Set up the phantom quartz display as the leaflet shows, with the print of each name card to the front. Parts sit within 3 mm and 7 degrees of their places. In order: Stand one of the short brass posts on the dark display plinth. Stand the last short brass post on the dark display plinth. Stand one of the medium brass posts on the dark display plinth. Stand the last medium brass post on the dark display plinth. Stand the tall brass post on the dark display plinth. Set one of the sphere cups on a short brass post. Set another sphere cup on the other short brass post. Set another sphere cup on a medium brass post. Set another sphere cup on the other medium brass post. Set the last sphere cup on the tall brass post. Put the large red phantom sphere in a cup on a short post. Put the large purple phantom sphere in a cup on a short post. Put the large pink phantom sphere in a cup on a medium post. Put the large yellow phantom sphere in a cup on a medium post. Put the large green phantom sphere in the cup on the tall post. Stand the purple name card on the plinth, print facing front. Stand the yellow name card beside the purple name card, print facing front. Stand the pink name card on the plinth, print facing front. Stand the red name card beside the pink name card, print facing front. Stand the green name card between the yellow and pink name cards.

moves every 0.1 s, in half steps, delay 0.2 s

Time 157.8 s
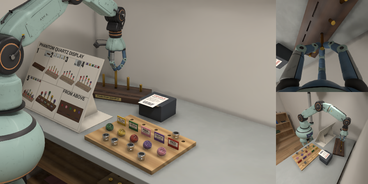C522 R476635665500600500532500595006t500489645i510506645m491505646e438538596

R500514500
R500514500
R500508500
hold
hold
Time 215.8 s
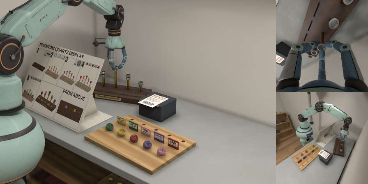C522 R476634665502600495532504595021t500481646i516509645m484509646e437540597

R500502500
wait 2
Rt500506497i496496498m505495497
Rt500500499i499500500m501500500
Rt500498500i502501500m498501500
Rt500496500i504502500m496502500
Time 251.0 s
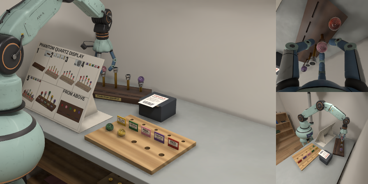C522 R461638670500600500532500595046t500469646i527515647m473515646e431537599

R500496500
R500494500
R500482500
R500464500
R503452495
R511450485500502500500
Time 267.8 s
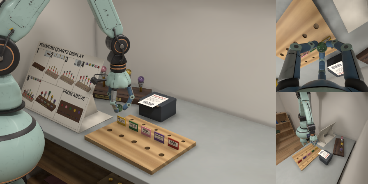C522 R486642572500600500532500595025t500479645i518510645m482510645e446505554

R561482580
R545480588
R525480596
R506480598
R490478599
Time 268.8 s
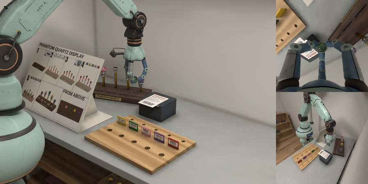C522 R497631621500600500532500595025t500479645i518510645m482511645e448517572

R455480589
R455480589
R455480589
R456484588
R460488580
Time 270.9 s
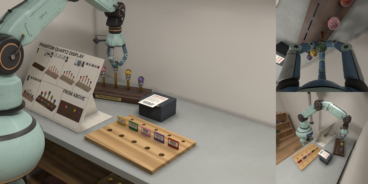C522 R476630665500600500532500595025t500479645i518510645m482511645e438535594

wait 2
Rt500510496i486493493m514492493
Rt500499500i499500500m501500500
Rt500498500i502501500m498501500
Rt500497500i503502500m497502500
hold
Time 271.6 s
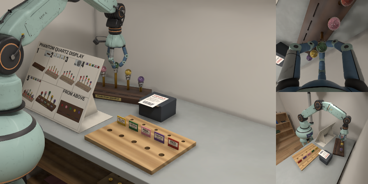C522 R476631665500600500532500595028t500477645i519511645m481511645e438536595

hold
Rt500498500i502501500m498501500
Rt500497501i503502501m498501501
Rt500497501i503502501m497501501
R500498500m498501501
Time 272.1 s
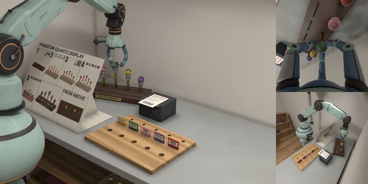C522 R476631665500600500532500595035t500474645i522512645m478513645e438536595

R500496500
R500494500t500499500
R500480500i501501500
R500460500
R503452493
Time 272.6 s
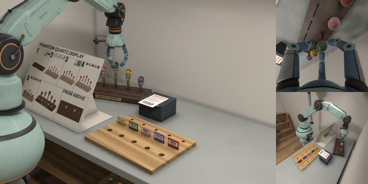C522 R476630665500600500532500595040t500472646i524514646m476514646e438536595

R508454479500502500500
R518468458500504500500
R529486430500504500500
R536504411500506500500
R538514401499508502500
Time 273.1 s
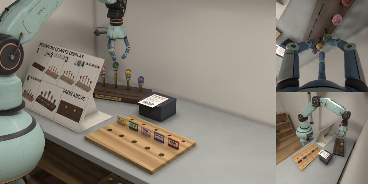C522 R479619658500600501534499594041t500471646i525515646m476514646e437527590

R538520401497510501500
R539522399498510499500
R539522399498510499500
R539522399500512500500
R541522400500512500500
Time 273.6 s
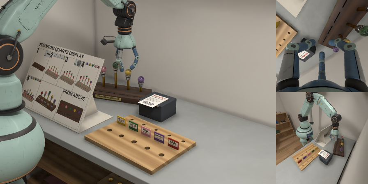C522 R489624631500600500541500591041t500471646i525515646m476514646e441516576

R541520400498512499500
R538522401497512501500
R539522399497512501500
R539522399498512499500
R539522399498512499500
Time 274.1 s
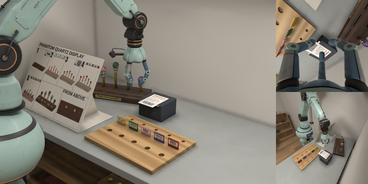C522 R500630603499600500552500586041t500471646i525515646m476514646e447511565

R538522401500512500500
R539522399500510500500
R539522399498510499500
R540522397498510499500
R538522401498510499500
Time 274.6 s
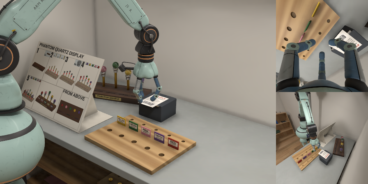C522 R510636575500600501561500580041t500471646i525515646m476514646e454511554

R538524401498508499500
R535526413498506499500
R529526425
R520530450498502499500
R509534476
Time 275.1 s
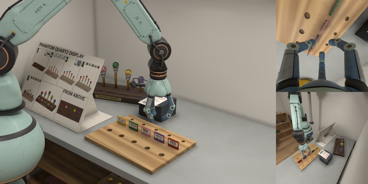C522 R520643549500600500566500575041t500471646i525515646m476514646e463515542

R503528493
R501514498
hold
hold
hold
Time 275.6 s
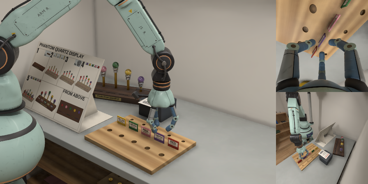C522 R522649543500600500567500574041t500471646i525515646m476514646e468520539

R501512503t500502499i497498499m503498499
R501524503t500512496i485491494m515491494
R501528503t500502499i497498499m504498499
R500528500t500512496i486492494m515492493
R500524500t500497503i505503504m494504504
R498518499t500503500i495497499m504498499
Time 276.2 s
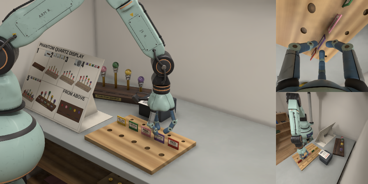C522 R522653544500600500567500574023t500478644i517510643m484509643e470523540

R498510499t500494503i508504504m491505504
hold
hold
Ri503502501
Rt500504500i496498500m503498500
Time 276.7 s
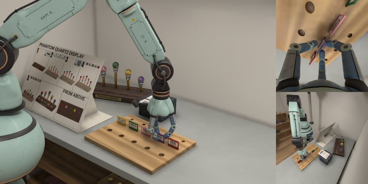C522 R522658544500600500567500574028t500477646i519511646m481511645e472525540

Ri496498500
Rt500505500i496498500m503498500
Rt500504500i496498500m503498500
Rt500504500i496498500m503498500
Rt500504500i496498500m503498500
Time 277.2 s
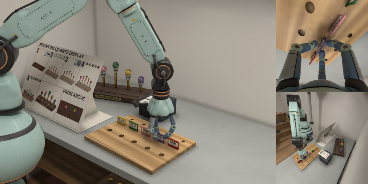C522 R522658544500600500567500574025t500480646i518510646m482510646e472525540

Rt500504500i496497500m503498500
Rt500504500i496497500m504498500
Rt500504500i496497500
Rt500504500i495498500m504498500
Rt500505500i495498500m504498500
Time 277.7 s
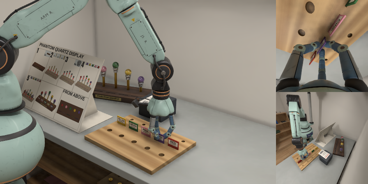C522 R522658544500600500567500574013t500486646i512507647m486508646e472525540

Rt500499500i500500499m504498500
R500498500t500499500i501500499m504497500
R500488500m504497500
R500476500m504497500
R501460503t500508496i492495496m508495495
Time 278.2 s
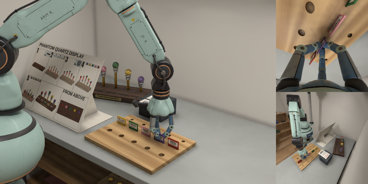C522 R522657544500600500567500574006t500488647i509506646m491506647e472525540

R500444504500498500500t500520489i478487484m521487483
R497426516501496498500t500529480i468481471m530482469
R493416530499494497500t500530478i467480467m532481466
R486424553498492499500m532480466
R482444575498490499500t500528479i468481468
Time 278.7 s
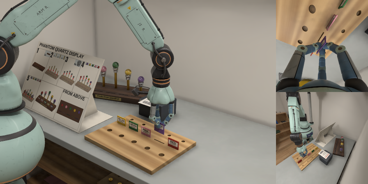C522 R522644545501600500566499575000t500491646i506504644m496503645e465517540

R481470591499488497500
R477490600499488497500
R475500603499488497500t500528480
R474500605499488497500
R474502605497488496500
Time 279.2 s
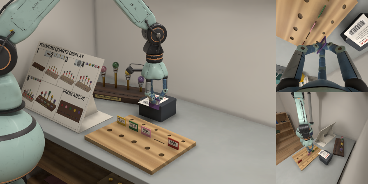C522 R517632566504600498558499581000t500491645i505504644m496504645e455510549

R474502605498488495500
R475502603500488496500
R474502605499486497500
R474502605499486497500
R475502603500488496500
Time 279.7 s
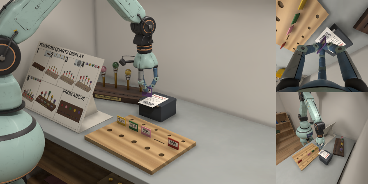C522 R511632595508600496548499587000t500491645i505504644m496504645e451513562

R475500603500488496500
R473504602499490497500
R475516599499490497500
R479530592501492498500
R483550569501494498500
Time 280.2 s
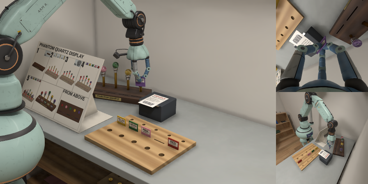C522 R504632624511599496538500592000t500491645i505504644m496504645e448521576

R488564543501494498500
R495560520
R499550506
R500528500
hold
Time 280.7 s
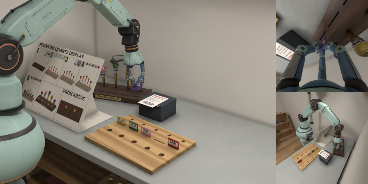C522 R500646640513599496533500594000t500491645i505504644m496504645e448535587

R500500500
hold
hold
hold
R498502499496496494500
R497506501494492490500
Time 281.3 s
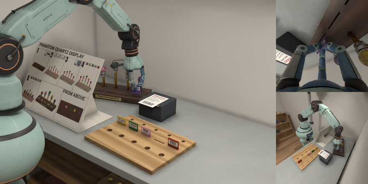C522 R500649640513599496533499595000t500491645i505504644m496504645e449537588

R497508501496494494500
R500508500
R500510500
R500510500
R496508500
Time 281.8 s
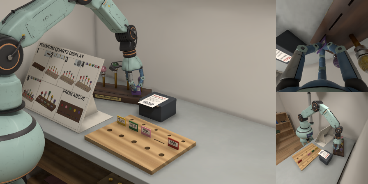C522 R500651640518598494529501596000t500491645i505504644m496504645e448537589

R495504502
R499506502503500508500
R505508498506500516500
R509512495505500518500
R508512497506500516500
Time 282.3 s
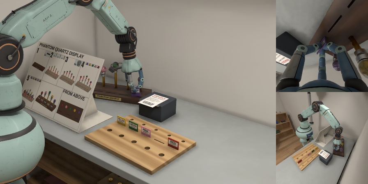C522 R500653640515599495529500596000t500491645i505504644m496504645e448539589

R504510500
R501510498
R500506500
hold
hold
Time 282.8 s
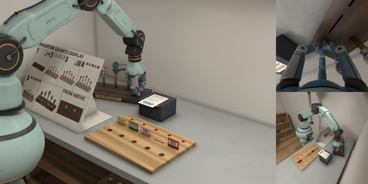C522 R501656640505600499529500596000t500491645i505504644m496504645e452543588

Rt500522486i475484478m526484477
Rt500508496i490494494m510494494
Rt500499500i501500500m499500500
R500500500t500497500i502501500m498501500
Rt500496499i504502499m496502499
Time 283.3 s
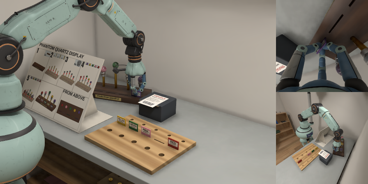C522 R501656640505600499529500596000t500490646i506505645m495504646e452543588

Rt500485500i512506501m486507500
Rt500484500i512506501
Rt500491501i510505502m489506501
Ri506503501
Rt500502501m497501501
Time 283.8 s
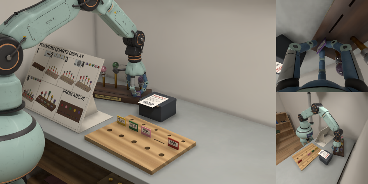C522 R501656640505600499529500596028t500474646i517511646m483510646e452543588

Rt500501500
hold
R500498500
hold
R500496500
R500494500
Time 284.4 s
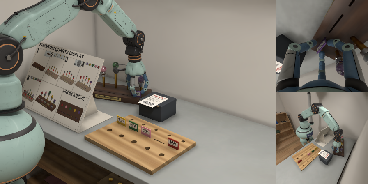C522 R501656640505600499529500596034t500475646i521513646m478512647e452542588

R500488500
R500474500
R499456497
R500440487501504503500
R500434471502508505500
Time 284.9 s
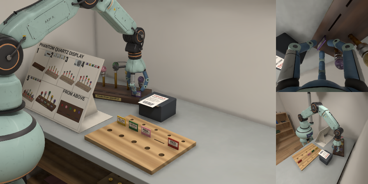C522 R501651640505600499529500596034t500475646i522513646m478512647e452540587

R503444446502510505500
R503462424503514508500
R502482408504516511500
R501496401504518511500
R501502396504520511500
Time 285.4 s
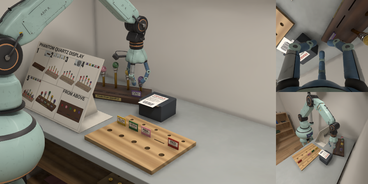C522 R501637626500600502538499592034t500475646i522513646m478512647e450526578

R501504396506520512500
R497504394506520512500
R494504397504520511500
R486506403504520511500
R477506409505516509500
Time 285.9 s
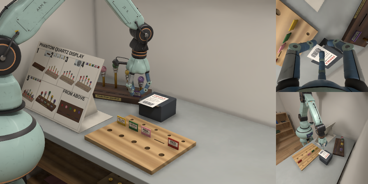C522 R500638598491599508555498583034t500475646i522513646m478512647e453515563

R466504426503512508500
R455508445501510507500
R458524467500508504500
R466540479501506503500
R480546491
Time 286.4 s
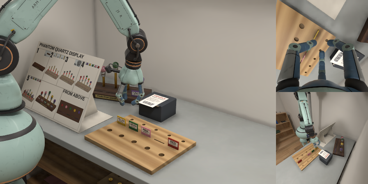C522 R491640578485598514566499575034t500475646i522513646m478512647e453509552

R493542497
R498526499
hold
hold
R500500500
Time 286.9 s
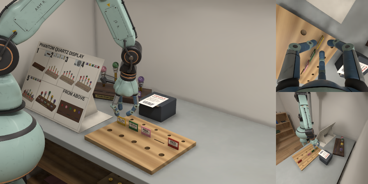C522 R487650576485598514567500574034t500475646i522513646m478512647e457513553

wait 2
R500512500
R501522498
R501526498
R500526500
R500522500
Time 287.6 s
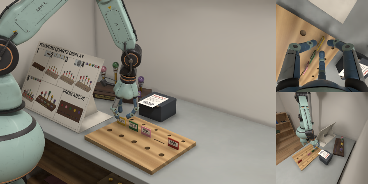C522 R487653576485598514567500574034t500475646i522513646m478512647e458515554

R500516500
hold
R500504500
hold
hold
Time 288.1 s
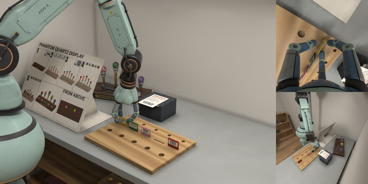C522 R487657576485598514567500574034t500475646i522513646m478512647e461518555

Rt500504500i496497500m505497500
hold
Rt500504500m505497500
Rt500504500i496498500m505497499
Rt500504500i496498500m505497500
Rt500504500i496498500m505498500
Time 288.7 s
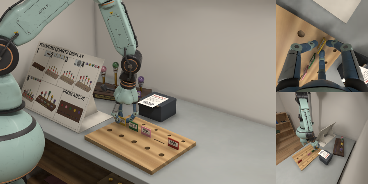C522 R487657576485598514567500574025t500479646i518510646m483510647e461519555

Rt500504500i496498500m504498500
Rt500504500i496498500m505497500
Rt500504500i496497500m505497500
Rt500504500i496497500m505497500
Rt500505500i495497500m505497499
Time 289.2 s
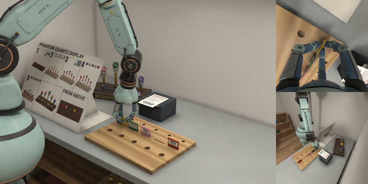C522 R487657576485598514567500574012t500485646i513507647m489506647e461519555

Rt500499500i495498500
R500498500t500499500i495497500m501499499
R500488500t500507497i493496496m508495496
R500476500t500520489i479488483m522487483
R500460500t500529481i468482468m534481468
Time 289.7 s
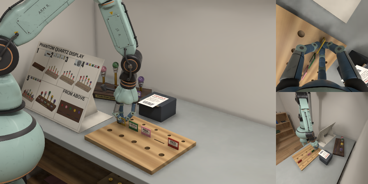C522 R487657576485598514567500574004t500487647i507504648m493504647e461518555

R503444504498498499500t500531478i466480464m536479462
R510428507498494499500m535479463
R519416511498492499500t500529479m535479464
R534428516499492497500i467480466
R548446525499490497500
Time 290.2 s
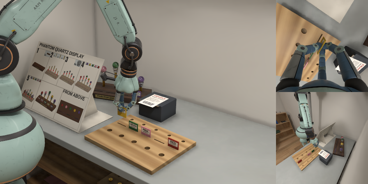C522 R488644576485598513565500576000t500491646i505503645m496503646e454510552

R557474538496490498500
R557494552497488496500
R537506571499488497500
R515510589500486496500
R493512599498486495500
